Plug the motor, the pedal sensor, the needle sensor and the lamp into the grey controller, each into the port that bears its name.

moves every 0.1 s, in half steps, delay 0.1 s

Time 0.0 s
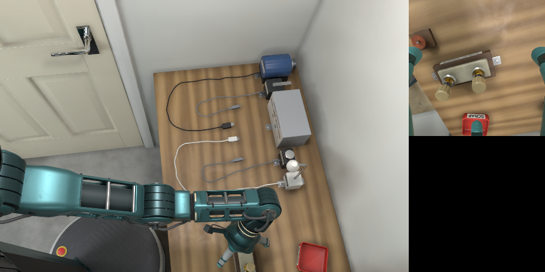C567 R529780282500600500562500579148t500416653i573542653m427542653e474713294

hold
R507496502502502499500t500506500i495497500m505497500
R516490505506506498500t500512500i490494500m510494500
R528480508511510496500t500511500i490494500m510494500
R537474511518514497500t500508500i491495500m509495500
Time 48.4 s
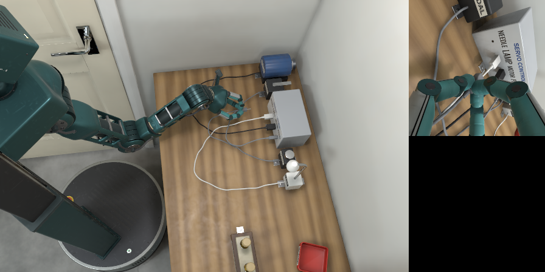C567 R537797400581558500540445426001t500488651i501500645m489507652e442783365

R503514510t499519489i496497498m521483484
Rt499519489i497497498m521483483
Rt499519489i496497498m521482483
Rt499519489i497497498m521482483
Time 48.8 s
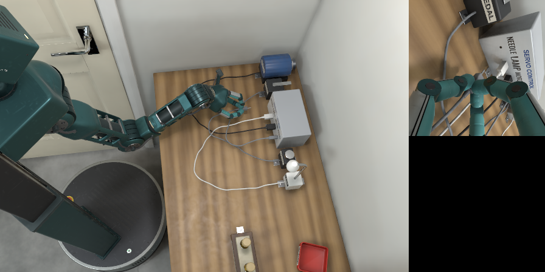C567 R538800402581558501540445426001t500488652i501500645m488507652e442783365

R502500499t499519489i497497498m521482483
R515500502t499519489i497497498m521482483
R533498504499502503500t499519489i497497499m521482483
R548498506t499519489i497497499m521482483
R553498509497502505500t499520489i498497499m521481483
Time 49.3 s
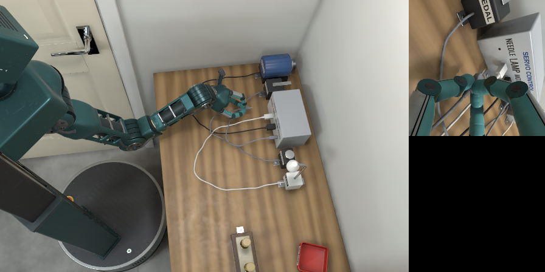C567 R542799403581559500540445426001t500488652i501500645m488507652e447780367

R550500507t499520488i498497498m521481482
R546496507499502503500t499522486i494495495m524480479
R535500504t499525484i492494493m526478476
R526498504501500502500t499522486i495495496m524480479
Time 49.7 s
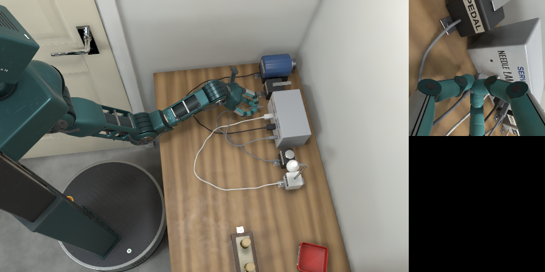C567 R552799404579561498540445426001t500488651i501501645m488507652e455775370

R520500502t499520488i498497499m521481483
R515498502t499520488i498497499m521481482
R511500503t499520488i498497499m521481482
R511500503t499520488i498497499m521481482
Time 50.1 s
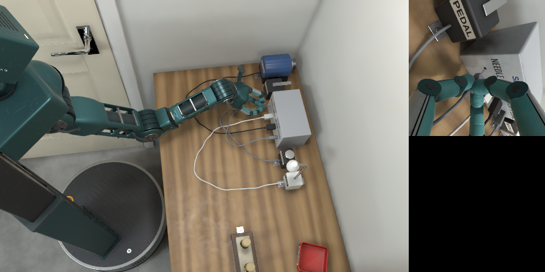C567 R556799405579561498541446426001t500488651i501501645m488507652e458772370

Rt499520488i499497499m521481482
Rt499520487i499498499m521480482
Rt499523486i496496497m524479479
Rt499520487i499498499m521480482
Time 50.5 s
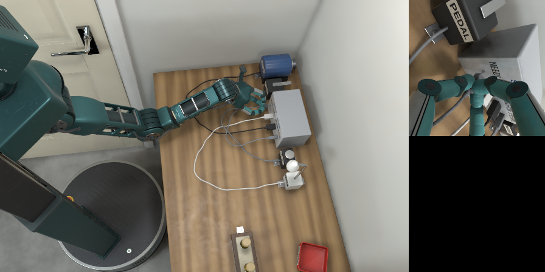C567 R557799405579561499541446426001t500488651i501501645m488507652e459772370

R502500499t499520488i499498500m521480482
R506500500t499520488i499498500m521480482
R511500501t499520488i499498500m521480482
R515502502t499523485i496496497m524479478
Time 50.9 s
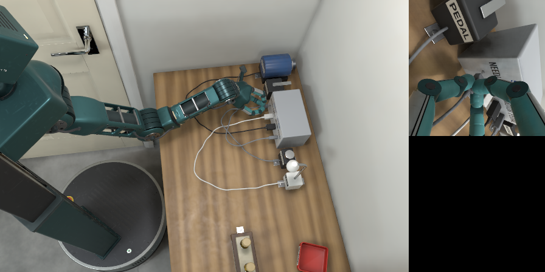C567 R558799405579561499541446426002t500488651i502501646m488507652e460771370

R517502501t499525483i493494494m527477475
R516504499t499527481i490492492m529476472
R519504500t499526482i490493493m529476472
R521504500t499525483i491493493m529476472
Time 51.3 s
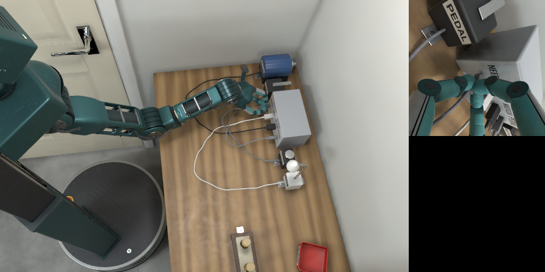C567 R559800405579562499541446426001t500488651i502501645m488507651e461770371

R523502501t499525483i491493493m528476473
R523504501t499525483i491493494m528476474
Rt499526483i491493494m528476474
Rt500524485i483490486m530482476
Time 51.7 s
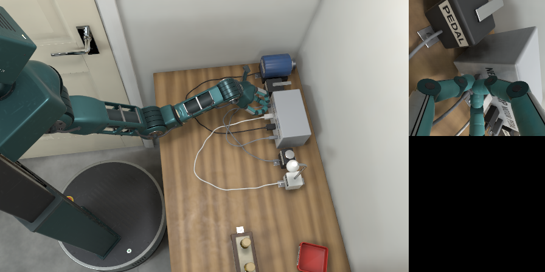C567 R560800405579562499541446426001t500488651i501501645m489507651e462769371

hold
R515504500
R503504497
R492504496
R492504496
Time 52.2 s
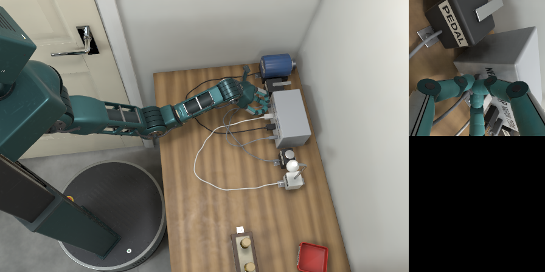C567 R560800405579561499541446426001t500488651i501501645m489507651e461770371

hold
hold
R497502499t500519489i488493490m524486483
Rt500507497i496497497m509495495
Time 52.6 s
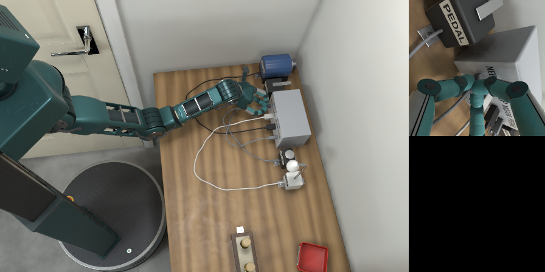C567 R560800405579561499540446426001t500488651i501500645m488507652e461771371

Rt500499500i501500500m499500500
Rt500499500
Rt500499499i502501500m499501499
R496500499t500499499i503501500
R489492497i502501500
